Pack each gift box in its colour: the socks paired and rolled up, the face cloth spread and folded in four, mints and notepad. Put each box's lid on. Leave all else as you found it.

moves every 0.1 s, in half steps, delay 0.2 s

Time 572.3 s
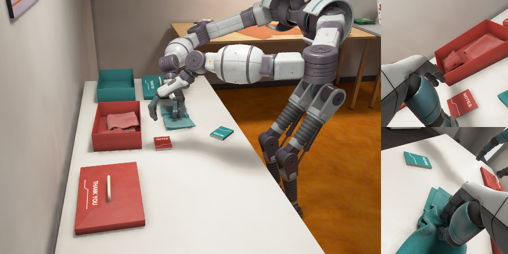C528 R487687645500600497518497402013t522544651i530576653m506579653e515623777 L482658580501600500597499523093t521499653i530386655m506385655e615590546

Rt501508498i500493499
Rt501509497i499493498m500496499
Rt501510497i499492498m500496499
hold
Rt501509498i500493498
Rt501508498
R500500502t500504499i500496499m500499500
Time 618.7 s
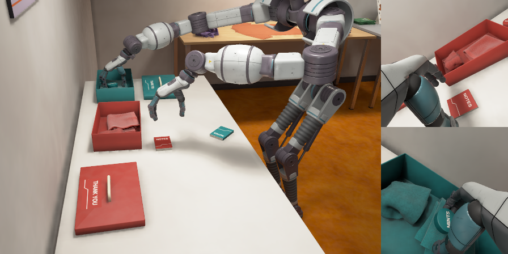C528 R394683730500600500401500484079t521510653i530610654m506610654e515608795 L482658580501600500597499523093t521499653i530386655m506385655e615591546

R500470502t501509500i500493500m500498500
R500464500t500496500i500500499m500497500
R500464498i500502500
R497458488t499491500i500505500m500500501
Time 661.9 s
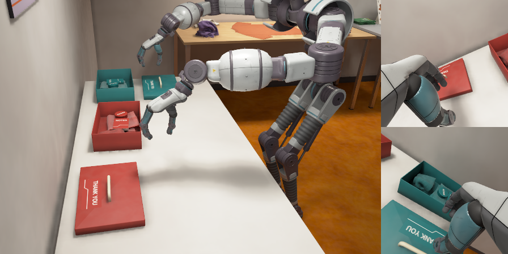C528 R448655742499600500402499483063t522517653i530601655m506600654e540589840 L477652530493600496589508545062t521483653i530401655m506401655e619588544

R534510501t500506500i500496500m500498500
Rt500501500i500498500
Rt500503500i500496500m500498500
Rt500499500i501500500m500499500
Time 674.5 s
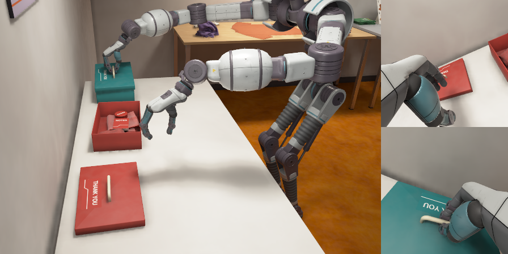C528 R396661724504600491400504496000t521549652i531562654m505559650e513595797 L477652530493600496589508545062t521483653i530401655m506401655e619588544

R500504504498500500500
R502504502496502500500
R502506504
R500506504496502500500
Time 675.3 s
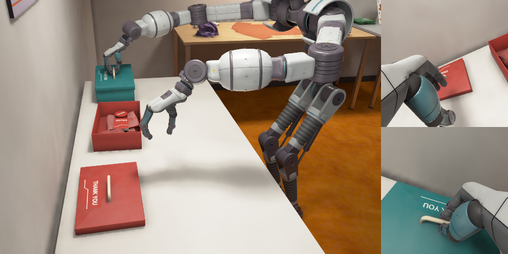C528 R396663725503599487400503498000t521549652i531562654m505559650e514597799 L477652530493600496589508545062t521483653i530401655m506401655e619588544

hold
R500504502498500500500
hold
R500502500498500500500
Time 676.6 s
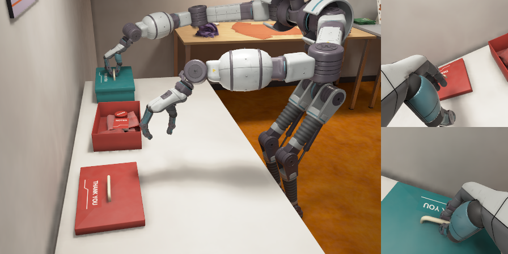C528 R396666725504599484400503497000t521549652i531562654m505559650e515599799 L477652530493600496589508545062t521483653i530401655m506401655e619588544

R500510500
hold
hold
hold
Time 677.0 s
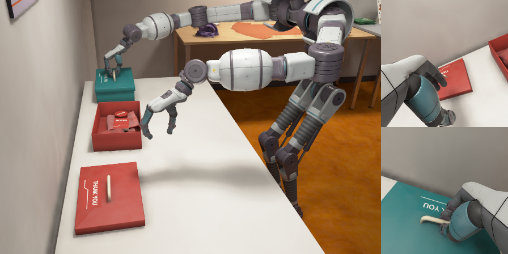C528 R396667725503598483400503498000t521549652i531562654m505559650e515599800 L477652530493600496589508545062t521483653i530401655m506401655e619588544

hold
R500516502
R500520500 L498500500
R500524500
R500530500
R500534502t504525490i498483492m501497500
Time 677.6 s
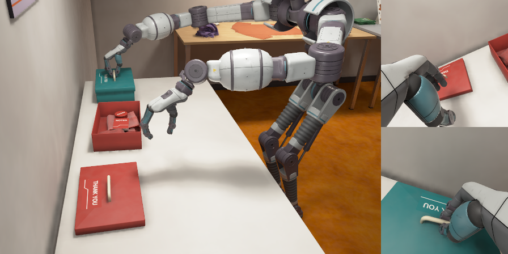C528 R396667725503598483400503498000t521549652i531562654m505559650e515600799 L477652530493600496589508545062t521483653i530401655m506401655e619588544

R500538502
R500544502502500498500
R498548502
hold
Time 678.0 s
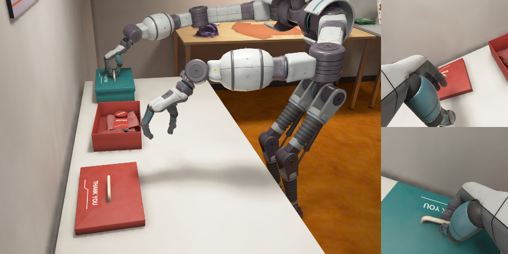C528 R396667725503598482400503498000t520550652i528562654m506559651e515600799 L478652530493600496589508546062t521483653i530401655m506401655e619588544

R500548504
hold
hold
R500552504
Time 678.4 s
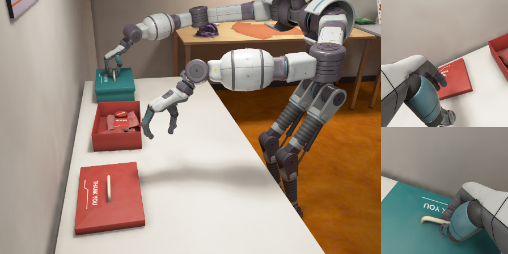C528 R396667725503598483400503498000t520550652i528562654m506559651e515600798 L478652530493600496589508545062t521483653i530401655m506401655e619588544

R498556504
R498560504
R500564504
hold
hold
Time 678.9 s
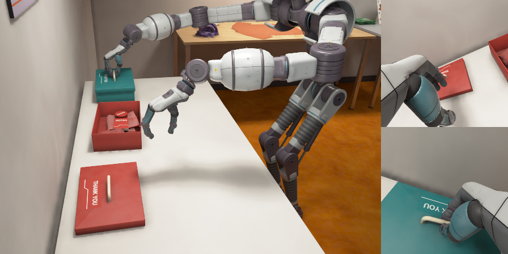C528 R396667725503598482400502498000t520550652i528562654m506559651e515601798 L478651530493600496589508545062t521483653i530401655m506401655e619588544

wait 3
R498556504
R498548504
R500540504
R500534504e502502504
R500526504
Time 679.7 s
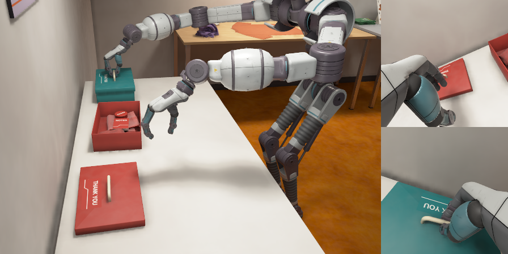C528 R396667725503598483400503498000t520550652i528562654m506559651e515601798 L478652530493600496589508546062t521483653i530401655m506401655e619588544

R500518504
R498510504
R498504504
R500500504
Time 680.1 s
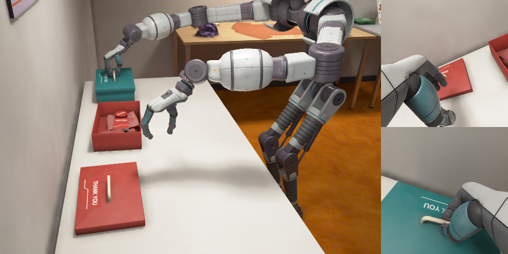C528 R396667725504598483400503497000t520550652i528562654m506559651e515599799 L477652530493600496589508546062t521483653i530401655m506401655e619588544

R500498502
R500496500
R500494500
hold
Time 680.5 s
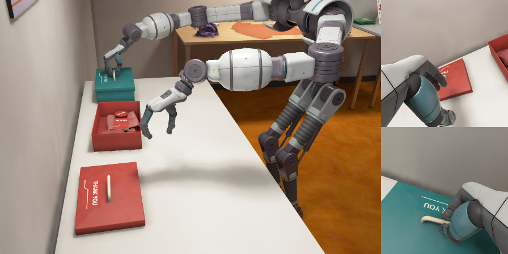C528 R396666726504598483400504498000t520550652i527562654m506559651e515599800 L477652530493600496589508545062t521483653i530401655m506401655e619588544

hold
hold
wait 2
R502504500
R502506500
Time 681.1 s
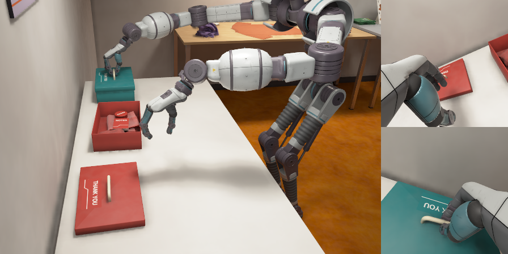C528 R396665725504598483400504498000t520550652i527562654m506559651e515599800 L477652530493600496589508545062t521483653i530401655m506401655e619588544

hold
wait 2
R500504500
R500508500
R500510500
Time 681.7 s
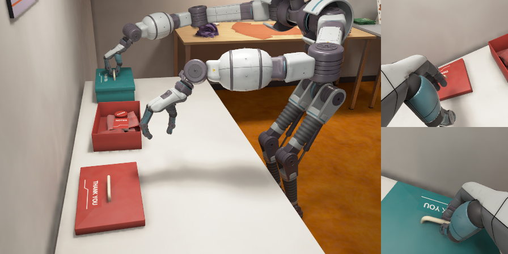C528 R396666725504598483400504498000t520550652i527562654m506559652e515599800 L477652530493600496589508545062t521483653i530401655m506401655e619588544

R500512500
R502516500
R502518500
R500516500
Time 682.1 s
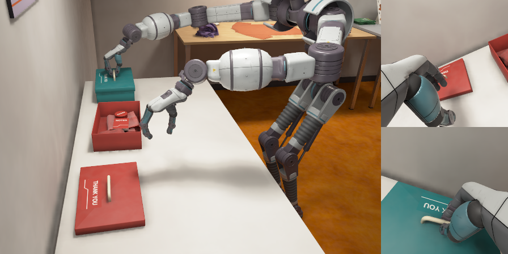C528 R396667725504598483400503498000t520550652i527562654m506559651e515600799 L477652530493600496589508545062t521483653i530401655m506401655e619588544

R500512500
R500508500
R500504500
hold
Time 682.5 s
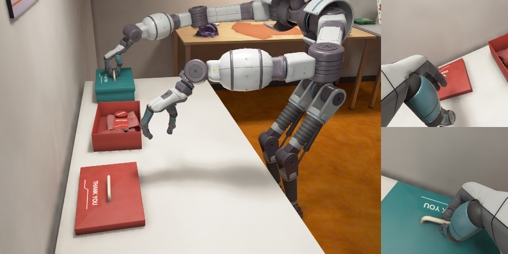C528 R396667725504599483400503498000t520550652i527562654m506559651e515600799 L477652530493600496589508545062t521483653i530401655m506401655e619588544

hold
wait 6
Rt505524490i501482492m501497498
Rt502512496i501492497m500498499
Rt499500500i499500500m499500500
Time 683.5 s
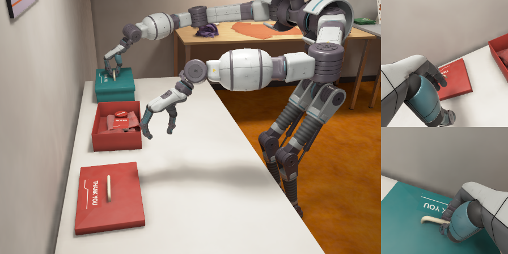C528 R396666725504599483400504498000t520550652i528562654m506559651e515600799 L477652530493600496589508545062t521483653i530401655m506401655e619588544

Rt499499500i497501500m500501500
Ri499501500m500501500
R500506502t500500499i499501500m500501500
Rt500499500i499502500m500502500
Rt500497500i499504500m500504500
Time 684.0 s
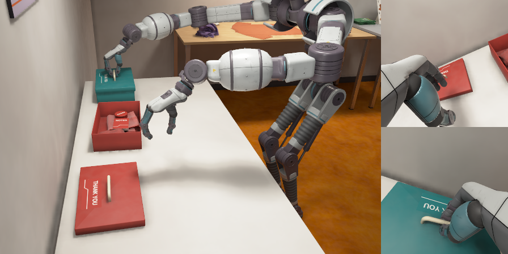C528 R396666725504598483400504498000t519547652i528564654m506560651e515600799 L477652530493600496589508545062t521483653i530401655m506401655e619588544

Rt501497500i499505500m500505501
Rt501497500i499505500m500504501
Ri499504500
Rt501495501i499509501m500510502
Rt501494501i500512500m500515503
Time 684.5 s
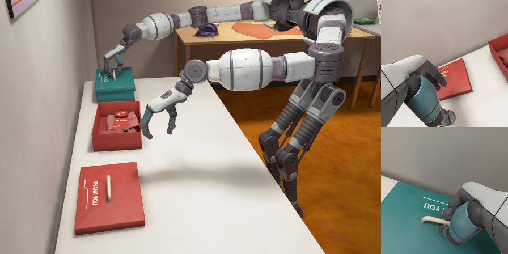C528 R396666725504598483400504498000t520545652i527567653m506563651e515600799 L477652530493600496589508545062t521483653i530401655m506401655e619588544

Rt501493501i500512500m500517503
Ri503509501m500515504
Rt501495500i503504501m501517504
Ri502500501m501516504
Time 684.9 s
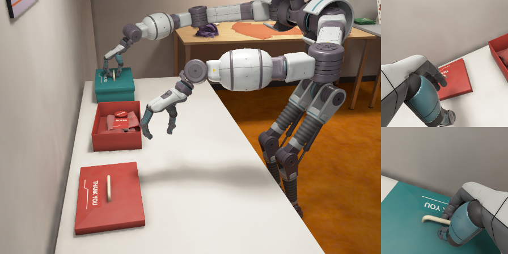C528 R396666725504598483400504498016t521539653i527578653m506572651e515600799 L477652530493600496589508545062t521483653i530401655m506401655e619588544

Rt500494501i501502501m500519504
Rt500497501i500501501
Rt500495500i500504500m500517503
Rt500496500i500505500m500517503
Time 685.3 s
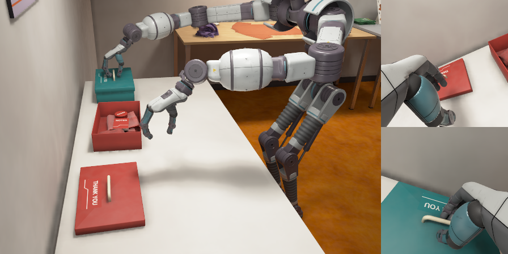C528 R396666725504599483400503498028t521534653i529582655m507583653e515599799 L477652530493600496589508545062t521483653i530401655m506401655e619588544

hold
Rt500499500i500502500m499512503
Rt500497500i500503500m499513503
Rt500495500i500504500m499513503
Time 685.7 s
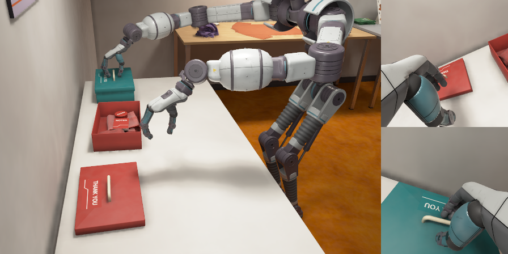C528 R396666725503599483400503498040t521529653i530587655m507592653e515599800 L477652530493600496589508545062t521483653i530401655m506401655e619588544

Rm499513503
Rt501499500i500501500m499510504
R498504502t501498500i500502500m499511503
R498492502t500499500i500501500m499509503
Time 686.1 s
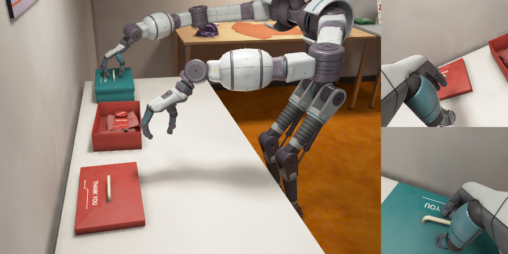C528 R396665725503599483400503498049t521524653i530591655m506596654e515599800 L477652530493600496589508545062t521483653i530401655m506401655e619588544

R496480500t500497500i500503500m499509502e498484502
R498468500t500499500m500501500
R506460501t500497500i500503500m501493498
R516458503t500498500m501491498
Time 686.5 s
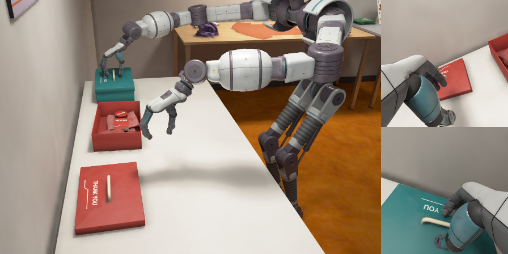C528 R396662725504599483400503498056t521523653i530593655m505605657e515598800 L476652530493600496589508545062t521483653i530401655m506401655e619588544

R522460502t500497500i500502499
R524462504t500499500i500500499m500497499
R538472501502500500500t500498500i500501500m500500499
R558488501504496504500t500499500m500500499e523486548
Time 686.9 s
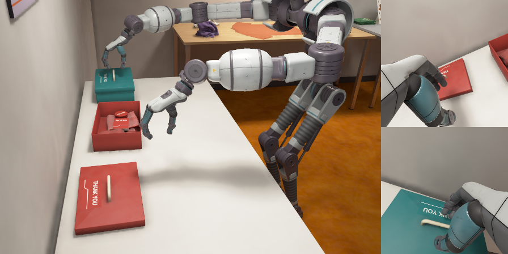C528 R399653725504599483400503498055t521521653i530595655m506597655e516594804 L477652530493600496589508545062t521483653i530401655m506401655e619588544

R574498499507494505500t500498500i500502500m500501500
R578498501507494505500t500499500i500501500
R580500501506494503500t500499500i500501500m500501500
R578500501506494503500
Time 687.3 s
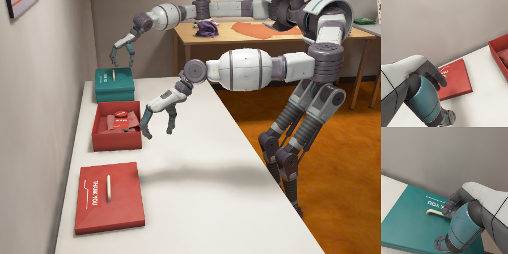C528 R415650726500599488400499495058t521519653i530597655m506597654e522592816 L477652530493600496589508545062t521483653i530401655m506401655e619588544

R576500499507494505500t500499500i500501500m500501500e526492542
R578500499507494505500i501500500e526490540
R578500499506494503500t500498500i500501500m500501500e525494536
R578498499508494503500t501500500i499500500e525496534
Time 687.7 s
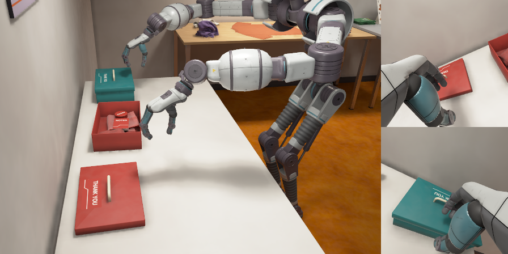C528 R429650726496600492401495491059t521519653i530598655m506597654e527591824 L477652530493600496589508545062t521483653i530401655m506401655e619588544

R576500501508494503500t500499500i500501500m500502500e523496530
R576502499506492503500i500501500m500501500e523496528
R556500499504494504500t500499500
R526500500
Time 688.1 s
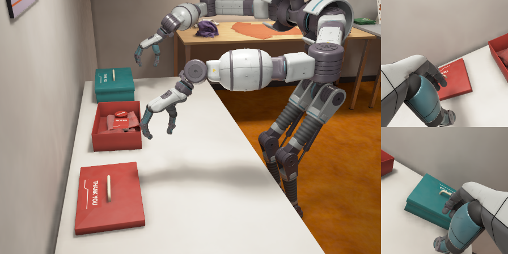C528 R448650726491600497401491485061t521518653i530598655m506599654e534590833 L477652530493600496589508545062t521483653i530401655m506401655e619588544

R506502499502500498500
R498502500
hold
hold
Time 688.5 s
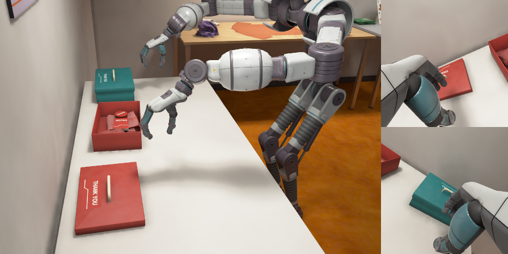C528 R452650726491600499402491484062t521517653i530599655m506599654e535590834 L477652530493600496589508545062t521483653i530401655m506401655e619588544

hold
R500498500
hold
hold
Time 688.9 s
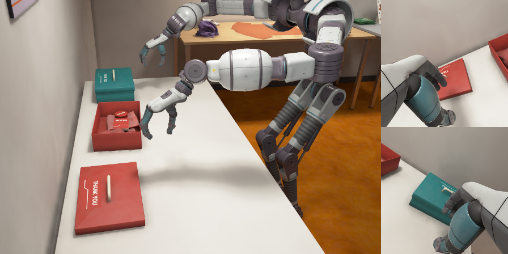C528 R452650726491600499402491484062t521517653i530599655m506599654e535590834 L477652530493600496589508545062t521483653i530401655m506401655e619588544

hold
B500502500
B501505500
B502509500
B503514500
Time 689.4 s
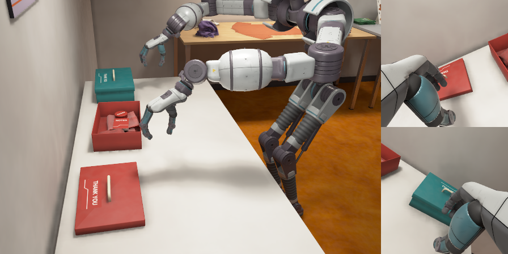C528 R452650726491600499402491484062t521517653i530599655m506599654e535590833 L477652530493600496589508545062t521483653i530401655m506401655e619588543

R500500496 B503518500
B504522500
B505526500
B506530500
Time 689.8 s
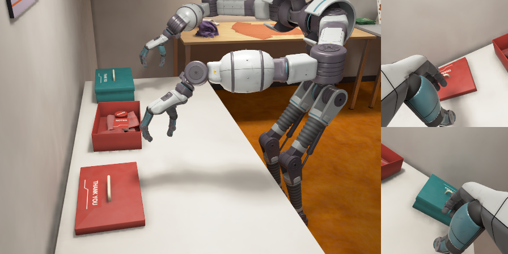C528 R452650721491600499402491484062t521517653i530599655m506599654e535590828 L477652525493600496589508545062t521483653i530401655m506401655e620588538

B506532500
B506534500
B507536500
B507537500
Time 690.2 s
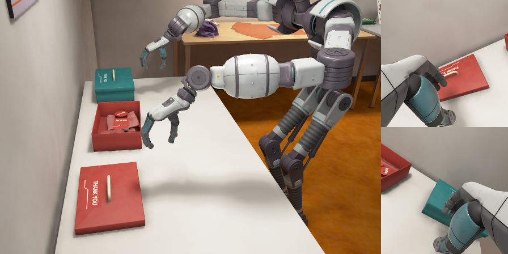C528 R454650708491600499402491484062t521517653i530599655m506599654e537589816 L480652512493600496589508545062t521483653i530401655m506401655e622588526

B507537500
B507537500
B507537500
B506536500
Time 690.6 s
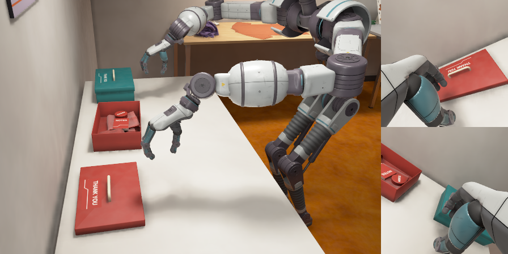C528 R457650692491600499402491484062t521517653i530599655m506599654e540590800 L482652496493600496589508546062t521483653i530401655m506401655e624588510

B506534500
B506531500
B505528500
B505525500
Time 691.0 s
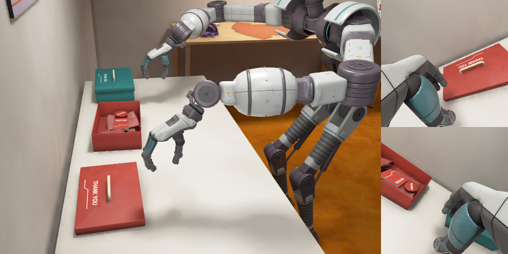C528 R460650676491600499402491484062t521517653i530599655m506599654e543590784 L485652480493600496589508546062t521483653i530401655m506401655e627588494

B504521500
B503517500
B502513500
B502509500
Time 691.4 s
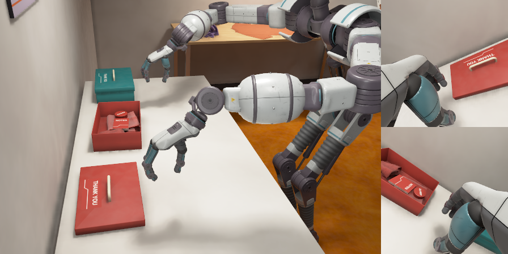C528 R461650665491600499402491484062t521517653i530599655m506599654e544589773 L486652469493600496589508545062t521483653i530401655m506401655e629588483

hold
hold
hold
hold
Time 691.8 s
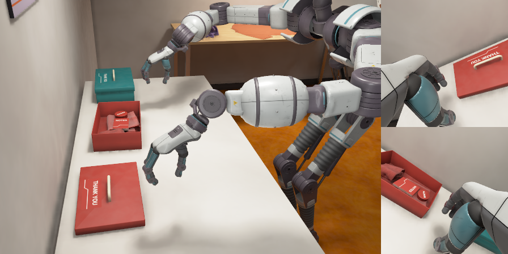C528 R462649660491600499402491484062t521517653i530599655m506599654e545589769 L487652464493600496589508545062t521483653i530401655m506401655e629588479

hold
hold
hold
hold
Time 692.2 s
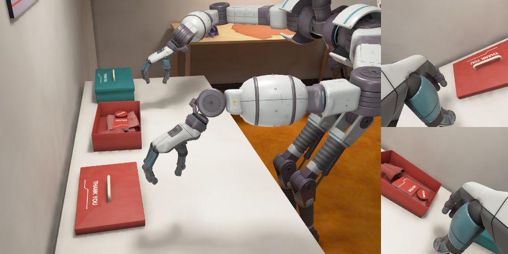C528 R462650661491600499402491484062t521517653i530599655m506599654e545589769 L487652465493600496589508545062t521483653i530401655m506401655e629588479

hold
R507502505500500502500 L475504514500504502500t500499500i500501500m500501500
R513506509498500504500 L448512527500508502500i500502500m500502500
R513510511499500506500 L437516534498510502500t500498500m500501500
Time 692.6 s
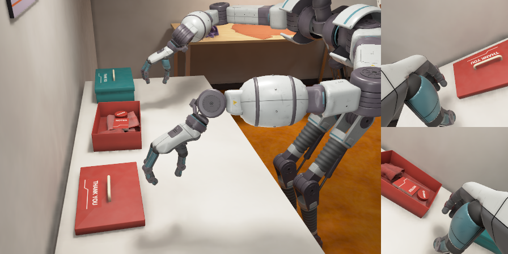C528 R462650661491600499402491484062t521517653i530599655m506599654e545590769 L487652465493600496589508545062t521483653i530401655m506401655e629588479

R513510511499500506500 L437514532498510502500t500493499i500504499m500502499
R515506511499500506500 L439512532498508502500t500498500i500502500m500502500
R515506509499500506500 L441512532498508504500t500497500i500502500m500502500e446506529
R515506509 L441512532498510504500t500501500
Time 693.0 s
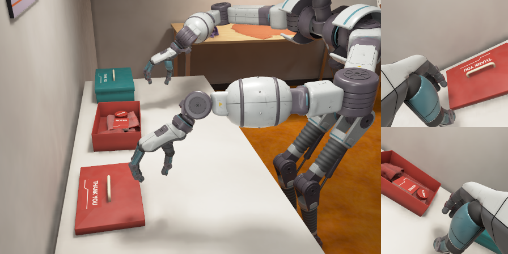C528 R464651663487599498402487484062t521517653i530599655m506599654e548590772 L475655471492600496592509539057t522480653i530403654m506403655e618591484

R515508511498500504500 L440512530498510504500t500499500
R515508511499500506500 L439512532498508504500t500495500i500504500m500502500
R515508509499500506500 L441512532498508504500t500498500i500503500m500503500
R515508511499500506500 L441512532498510504500t500498500i500502500m500501500
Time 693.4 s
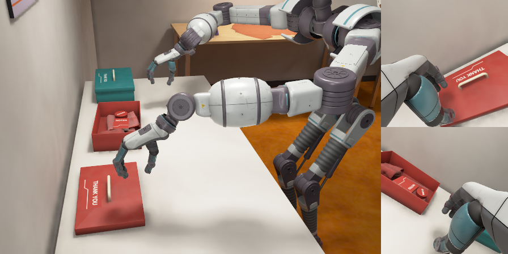C528 R468652665483599497403483484062t521517653i530599655m506599654e551591775 L462658478489599496594511533054t522479653i530405654m506404655e606593491

R515508511 L442516529498508502500t500495499i500504499m500503499
R513508511500500504500 L452520524498506502500t500499500i500501500m500502500
R513508509499500506500 L463526515500506502500t500498500i500502500
R515508509499500506500 L469530511t500502501i500499501
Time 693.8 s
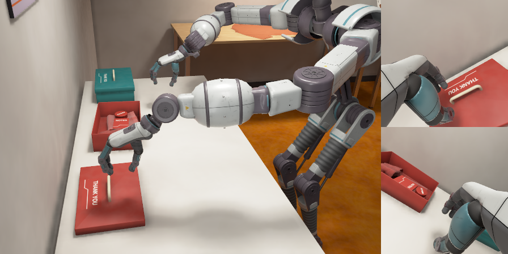C528 R471654667479598496403479485062t521517653i530599655m506599654e554591778 L449661485487599497596513526047t522475653i530409654m506407654e594596501

R515504509499500506500 L469528511500504502500t500500501
R511504505 L471528513498504500500t500495500i500503500m500502500
L473528511498504500500t500499500i500501500m500501500
L481516508i500501500m500502500
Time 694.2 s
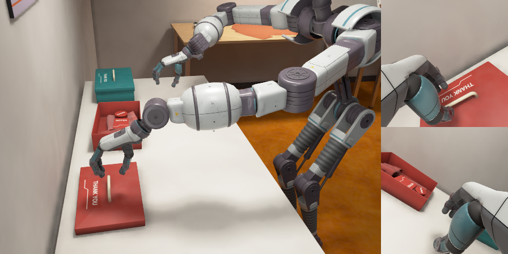C528 R474655669474597496405474485062t521517653i530599655m506599654e557592781 L441666488486599498596514523046t522474653i530409655m506409654e586600509

hold
hold
hold
hold
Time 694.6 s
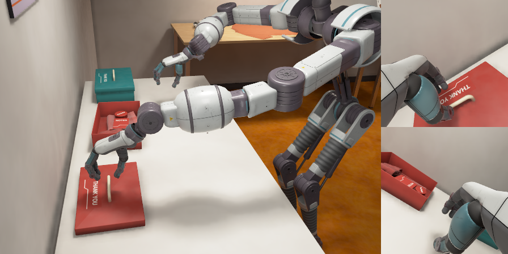C528 R474656669474597496405474485062t521517653i530599655m506599654e558592781 L437670490487599497597514521042t522473653i530411655m506410654e581602515

L498500500
R498502502
R498502502
hold
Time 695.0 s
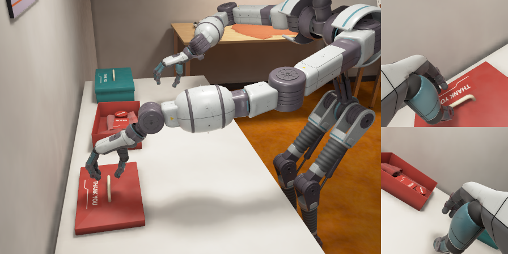C528 R474656669474597496405474485062t521517653i530599655m506599654e558592781 L437670490486599497597514521042t522473653i530411655m506411654e581602515

hold
L500516500500498500500t500498500i500502500m500502500
L500534500500496500500t500497500i500503500m500501500e497508506
L500542502500496500500t500492499i500506499m500502500e495512511
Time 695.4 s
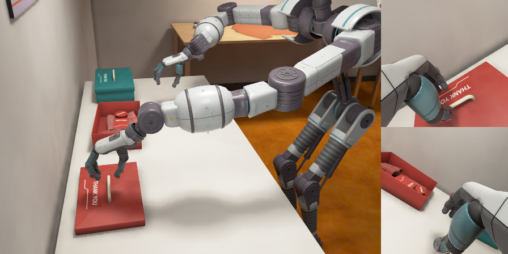C528 R474656669474597496405474485062t521517653i530599655m506599654e558592781 L437670490486599497597514521042t522473653i530411655m506411654e581602515

L500536500500496500500t500498500i500503500m500502500
L500526500t500497500i500503500m500505500
L500520500t500499500i500501500m500501500
L500512498t499500500m500501500
